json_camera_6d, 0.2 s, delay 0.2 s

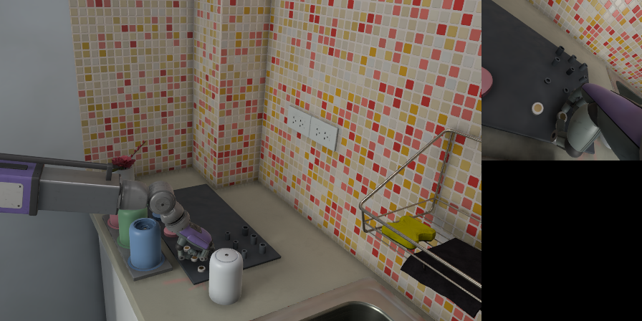R -128 275 1209, -17 92 37, 96 6 29, 0, tips 18 33 103, 19 63 104, 7 33 79, -8 29 72, -17 30 62. Base. Camera 746, 5 -92 -40
{"arm": {"position": [-0.128, 0.275, 1.209], "rotation": [-0.242, -0.398, 0.885, 0.956, 0.058, 0.287], "gripper": 0.000, "thumb": [0.018, 0.033, 0.103], "index": [0.019, 0.063, 0.104], "middle": [0.007, 0.033, 0.079], "ring": [-0.008, 0.029, 0.072], "little": [-0.017, 0.030, 0.062]}, "base": [0.000, 0.000, 0.000]}

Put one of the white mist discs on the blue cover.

{"arm": {"position": [-0.127, 0.231, 1.189], "rotation": [-0.243, -0.398, 0.885, 0.955, 0.060, 0.289], "gripper": 0.000, "thumb": [0.018, 0.037, 0.103], "index": [0.019, 0.060, 0.103], "middle": [0.007, 0.033, 0.075], "ring": [-0.008, 0.028, 0.067], "little": [-0.016, 0.030, 0.059]}, "base": [0.000, 0.000, 0.000]}
